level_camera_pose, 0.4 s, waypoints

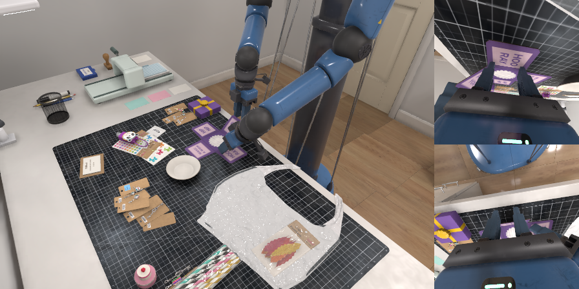R 83 636 894, -5 100 -4, 59 0 -81, 30. L 35 672 770, -35 81 46, -80 -1 -60, 50. Base. Camera 691, -1 65 76, 100 1 0
R521659474495600496559500419030 L509668443465581546420499440050 B500500500

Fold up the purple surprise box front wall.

R512655467481597486559500420030 L510670443466582547419500441050
